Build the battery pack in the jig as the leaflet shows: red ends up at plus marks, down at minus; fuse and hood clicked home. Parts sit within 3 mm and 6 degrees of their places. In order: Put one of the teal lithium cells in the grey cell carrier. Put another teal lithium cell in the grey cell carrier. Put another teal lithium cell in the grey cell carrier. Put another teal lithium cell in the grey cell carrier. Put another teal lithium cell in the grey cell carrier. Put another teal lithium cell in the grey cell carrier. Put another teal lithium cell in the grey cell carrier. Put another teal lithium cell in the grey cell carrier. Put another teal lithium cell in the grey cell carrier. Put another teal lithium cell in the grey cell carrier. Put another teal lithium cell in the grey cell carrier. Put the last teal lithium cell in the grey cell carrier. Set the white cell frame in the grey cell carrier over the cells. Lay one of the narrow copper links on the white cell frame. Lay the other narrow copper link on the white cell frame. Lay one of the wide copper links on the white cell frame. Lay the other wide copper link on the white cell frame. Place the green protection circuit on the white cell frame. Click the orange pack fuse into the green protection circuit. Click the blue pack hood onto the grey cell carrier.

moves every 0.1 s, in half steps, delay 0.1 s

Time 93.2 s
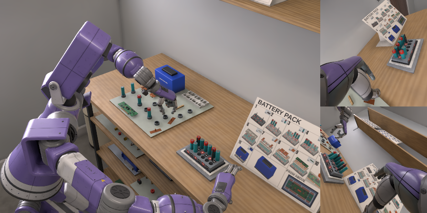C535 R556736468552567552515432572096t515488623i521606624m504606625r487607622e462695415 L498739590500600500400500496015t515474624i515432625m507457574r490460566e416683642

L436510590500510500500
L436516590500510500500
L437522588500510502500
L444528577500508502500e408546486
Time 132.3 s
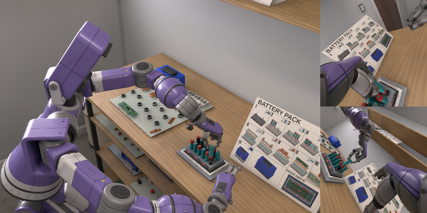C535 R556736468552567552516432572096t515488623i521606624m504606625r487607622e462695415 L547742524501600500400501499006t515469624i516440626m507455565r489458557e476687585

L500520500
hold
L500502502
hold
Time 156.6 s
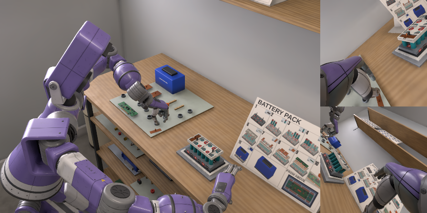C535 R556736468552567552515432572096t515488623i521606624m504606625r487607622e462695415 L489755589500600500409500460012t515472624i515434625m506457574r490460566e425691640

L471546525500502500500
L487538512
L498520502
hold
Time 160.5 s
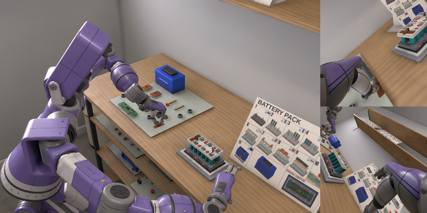C535 R556736468552567552516432572096t515488623i521606624m504606625r487607622e462695415 L493753584501600498409501459000t515464624i516446626m506457572r490460564e430690638

L567460432496496496500
L570464428494494497500
L572470427493494495500e580486445
L571474430493496495500e572486442
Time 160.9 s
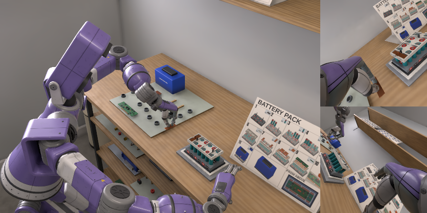C535 R556736468552567552516432572096t515488623i521606624m504606625r487607622e462695415 L508746569504600494410501456000t515464624i516446626m506457572r490460564e448687627

L570476428493496495500e567490438
L570478428493494495500e563494435
L572480427493494495500e559496431
L573482429493494495500e552498430
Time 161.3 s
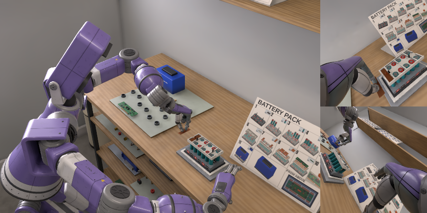C535 R556736468552567552516432572096t515488623i521606624m504606625r487607622e462695415 L521741556507599491412501453000t515464624i516446626m506457572r490460564e459686617

L572482427491494495500e548498426
L572486427493494495500e545500420
L572488427493496493500e541504419
L572494427493496495500e537508415
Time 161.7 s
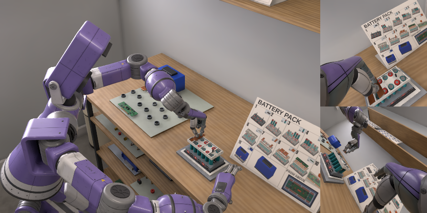C535 R556736468552567552515432572096t515488623i521606624m504606625r487607622e462695415 L537738541510599486414501449000t515464624i516446626m506457572r490460564e469685602

L565504436495496494500e527510422
L558516443
L534530466
L515534488500500498500
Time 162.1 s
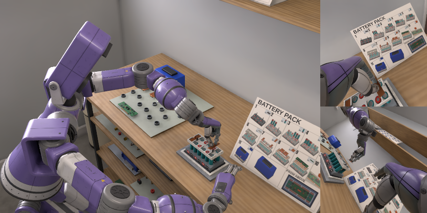C535 R556736468552567552516432572096t515488623i521606624m504606625r487607622e462695415 L549740528512598484415502447000t516464624i516446626m506457572r490460564e476687584

L502530502
L500520502
L500512502
L498510502
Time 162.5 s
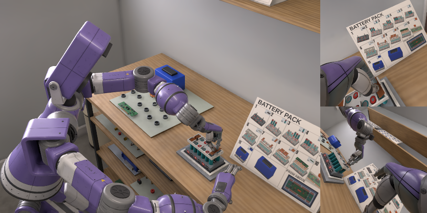C535 R556736468552567552515432572096t515488623i521606624m504606625r487607622e462695415 L550745527513598483415502447000t516464624i516446626m506457572r490460564e476691582

L498506502
Lt499498499
hold
hold
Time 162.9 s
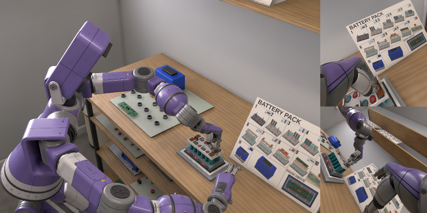C535 R556736468552567552515432572096t515488623i521606624m504606625r487607622e462695415 L550746528513598483415502447000t515464624i516446626m506457572r490460564e476692582

L498500500502508496500
L498502500501514492500
L498506502501512492500
L500508500
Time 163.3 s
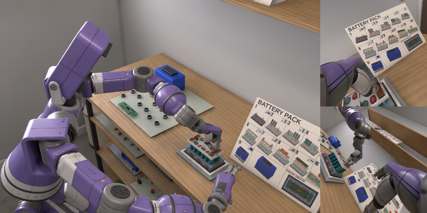C535 R556736468552567552515432572096t515488623i521606624m504606625r487607622e462695415 L550746528515597483412506452000t515464624i516446626m506457572r490460564e476692584

L500506502
L498502502
L496500504
L498500502502500502500
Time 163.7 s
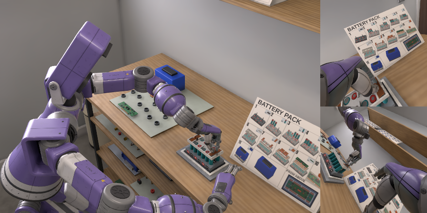C535 R556736468552567552515432572096t515488623i521606624m504606625r487607622e462695415 L550747528516597483412507453000t515464624i516446626m506457572r490460564e475693585

L502502500509500507500
L505504493517500512500
L507502491524500517500e511482440
L505502491524500517500
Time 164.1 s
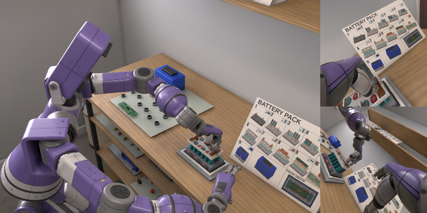C535 R556736468552567552516432572096t515488623i521606624m504606625r487607622e462695415 L550748528508599494411504454000t515464624i516446626m506457572r490460564e477691578

L503498494515500512500
L500500498507500505500
hold
hold
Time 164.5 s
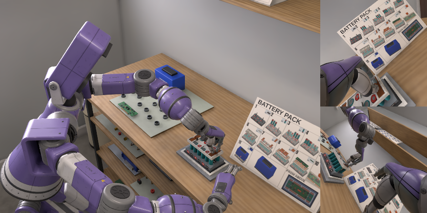C535 R556736468552567552515432572096t515488623i521606624m504606625r487607622e462695415 L550748527503600501411503454000t515464624i516446626m506457572r490460564e478690573

L502502500t500499500
Li500501500
L500502500t500501500i500499500
Lt500501500i500499500
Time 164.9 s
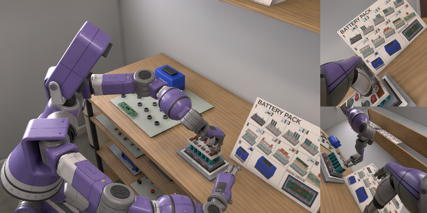C535 R556736468552567552515432572096t515488623i521606624m504606625r487607622e462695415 L550748527503600501411503454000t515464624i516445626m506457572r490460564e478690573

Lt500502500i500498500
Lt500503500i499497500
Lt500506500i499492500m500500501r500500501
Lt500508500i499490499
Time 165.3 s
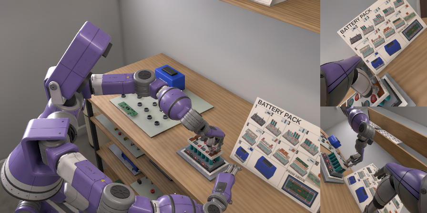C535 R556736468552567552515432572096t515488623i521606624m504606625r487607622e462695415 L550748527503600501411503454003t514467624i516443626m506457572r490460564e478690573

L500488500t500505500m500500502r500500501
L498474502i500496500r500500501
L490464521t501500500
L479464547
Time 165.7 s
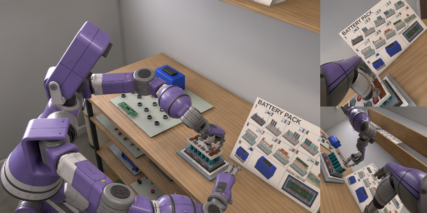C535 R556736468552567552515432572096t515488623i521606624m504606625r487607622e462695415 L550745528503600501411503454013t514473624i515434625m506457574r490460565e478689573

L468470576500498500500e483476584
L460484591e475480597
L457496599500496502500e467488600
L455502602e461496597
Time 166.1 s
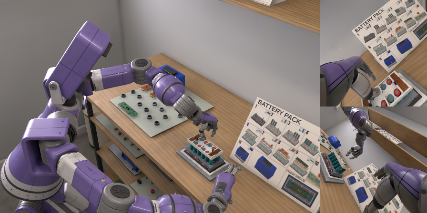C535 R556737468552567552515432572096t515488623i521606624m504606625r487607622e462695415 L542740546503600501412503453013t515473624i516434625m506457574r490460566e472684594

L455504602500496502500e454498594
L455506602e448500590
L455510602500496502500e443500585
L457508599
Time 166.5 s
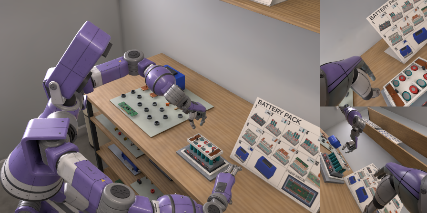C535 R556737468552567552515432572096t515488623i521606624m504606625r487607622e462695415 L533741565503600501413503451013t515473624i516434625m506457574r490460566e465684609

L457510599500498502500
L455510604500496502500
L457508599498496502500
L457510599498496502500e422502559
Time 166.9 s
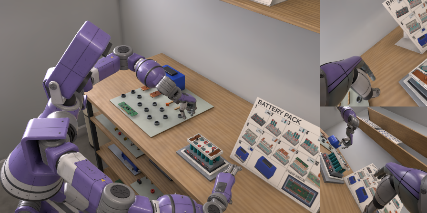C535 R556736468552567552515432572096t515488623i521606624m504606625r487607622e462695415 L523743588502600501414502449013t515473624i516434625m506457574r490460566e447686628

L457510599e421500551
L455508602500496502500
L457508599
L455510600500496502500
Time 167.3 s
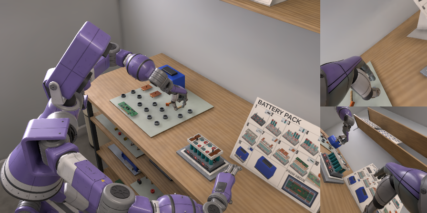C535 R556736468552567552515432572096t515488623i521606624m504606625r487607622e462695415 L515744606501600500415501447013t515473624i516434625m506457574r490460566e434686636

L455510600
L457510599500496500500
L457510599
L457510601500496500500
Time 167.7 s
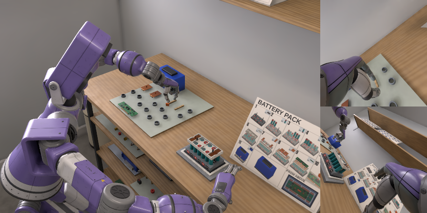C535 R556736468552567552515432572096t515488623i521606624m504606625r487607622e462695415 L505747630501600500417501445013t515473624i516434625m506457574r490460566e413689643

L457510599
L457510599500496502500
L455512600
L457516599500496500500
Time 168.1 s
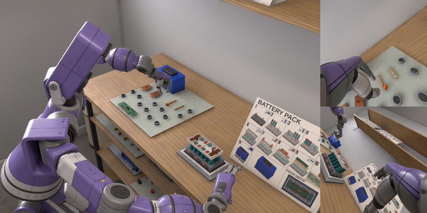C535 R556736468552567552515432572096t515488623i521606624m504606625r487607622e462695415 L497748648500600500418500443013t515473624i516434625m506457574r490460566e403690644

L457520599
L458524595500498500500
L463530583
L469536568
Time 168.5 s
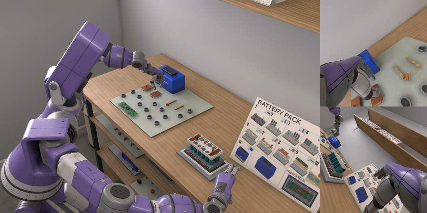C535 R556736468552567552515432572096t515488623i521606624m504606625r487607622e462695415 L488753668500600500419500442013t515473624i516434625m506457574r490460566e395690644

L482538540
L494532515
L500520502
L500506500
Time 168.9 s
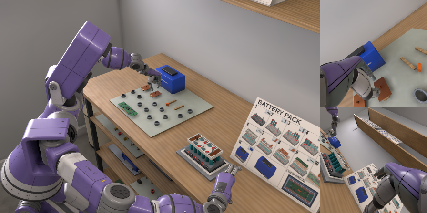C535 R556736468552567552515432572096t515488623i521606624m504606625r487607622e462695415 L485760675500600500419500442013t515473624i516434625m506457574r490460566e394691644

hold
hold
L502510498t500496500i500505500
L504522496
L504526496t500496500i500505500
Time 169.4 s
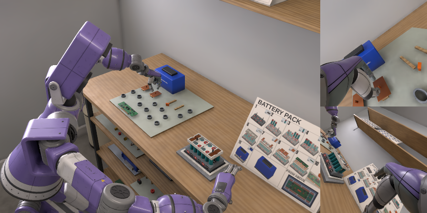C535 R556736468552567552515432572096t515488623i521606624m504606625r487607622e462695415 L485762675500600500419500442008t515470624i516437625m506457574r490460566e395691644

L502520498500498500500t499497500i500505500
L500514500t499497500i500505500
Lt500497500i501505500
L500502500t500497500i500505500
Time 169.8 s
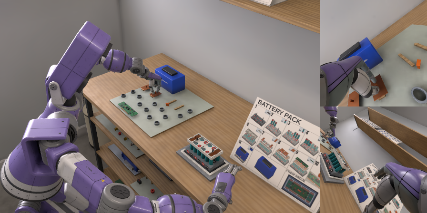C535 R556736468552567552515432572096t515488623i521606624m504606625r487607622e462695415 L485765674500600500419500441002t515466624i516443626m506457574r490460566e397691644

Lt500497500i500505500
Lt500496500i501505499
Lt500500501i500503499
Lt501499500i501504499m500500499r500500499
Lt501498499m500500498
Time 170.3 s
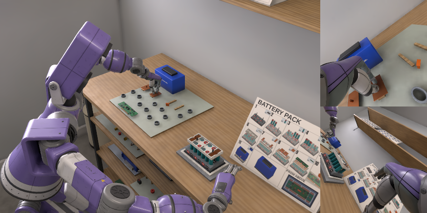C535 R556736468552567552515432572096t515488623i521606624m504606625r487607622e462695415 L485765674500600500419500441000t515465625i516446626m506457574r490460566e397691644

Lt501496499r500500498
Lt500496499i500504499
Lm500500499
Lt500497499
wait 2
L500496500
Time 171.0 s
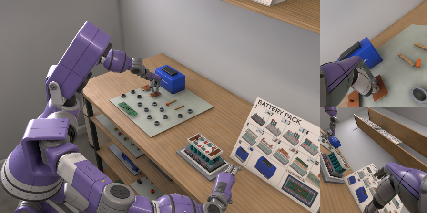C535 R556736468552567552515432572096t515488623i521606624m504606625r487607622e462695415 L485765674500600500419500441000t515465625i516448626m506457571r490460564e397691644

L500492500
L500486500
L500484500
hold
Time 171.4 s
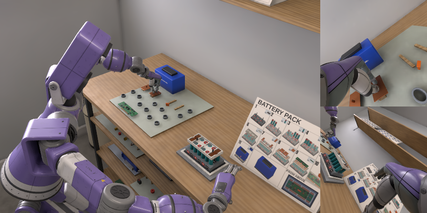C535 R556736468552567552515432572096t515488623i521606624m504606625r487607622e462695415 L485763674500600500419500441000t515465625i516448626m506457571r490460564e396691644

L500496500
hold
hold
L503484492
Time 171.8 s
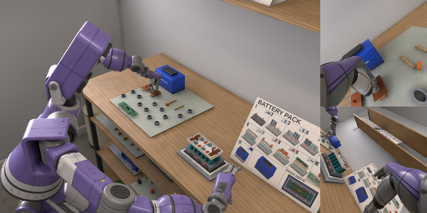C535 R556736468552567552515432572096t515488623i521606624m504606625r487607622e462695415 L485763675500600500419500441000t515465625i516448626m506457571r490460564e396691644

L508468479
L519458454
L528460428
L536464409500502498500
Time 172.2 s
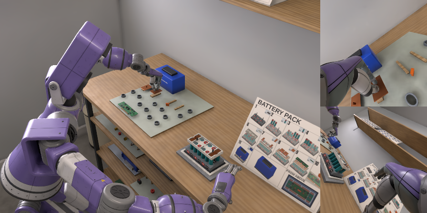C535 R556736468552567552515432572096t515488623i521606624m504606625r487607622e462695415 L489755666500600500419500441000t515465625i516448626m506457571r490460564e395690644

L541470401
L543474397498500498500
L542478395498500498500
L542480393
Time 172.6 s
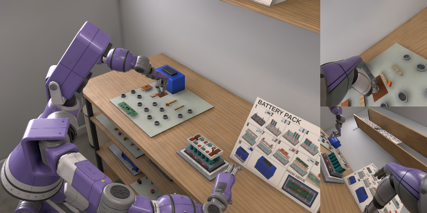C535 R556736468552567552515432572096t515488623i521606624m504606625r487607622e462695415 L497749644502600499419502441000t515465625i516448626m506457571r490460564e402690644

L541482397498502498500
L542480393498502496500e568496492
L542482395
L544480394498500498500
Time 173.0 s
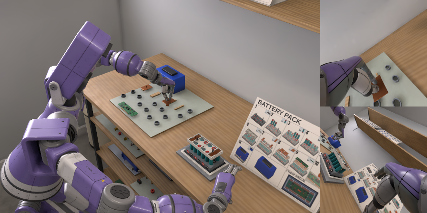C535 R556736468552567552515432572096t515488623i521606624m504606625r487607622e462695415 L506745622504600499419503442000t515465625i516448626m506457571r490460564e416690642

L541484397498500498500
L542484393
L540484395498502498500
L542482395498502496500e586492456
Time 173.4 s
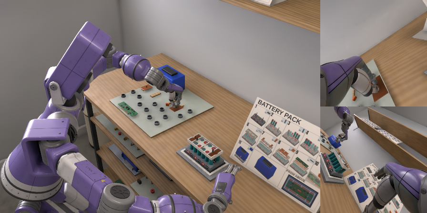C535 R556736468552567552516432572096t515488623i521606624m504606625r487607622e462695414 L514742603505600497419503442000t515465625i516448626m506457571r490460564e429690638

L542482395e585488450
L542482395500500496500e588490440
L540486395498500498500e581496436
L542484393498500496500e579494429
